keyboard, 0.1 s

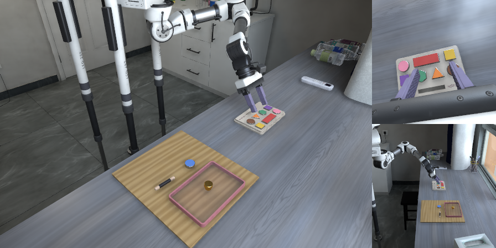R 277 514 818, 41 82 -40, -70 1 -71, 63. Base. Camera 1362, 0 59 81, 100 0 0

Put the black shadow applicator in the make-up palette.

> a16 r3 s15 z12
